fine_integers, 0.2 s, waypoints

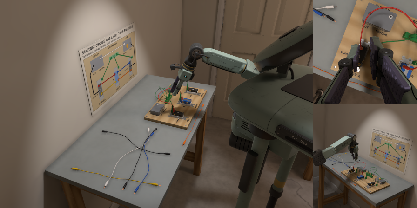R 695 -18 176, 25 31 -92, 79 -61 1, 17. Base. Camera -180 715 823, 69 -48 -54, -58 -81 -2
69517,-1772,17595,-26154,-12913,-5588,1670,0,0,0

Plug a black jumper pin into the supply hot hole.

68875,2622,17395,-24856,-15855,-4121,1669,-1,0,0
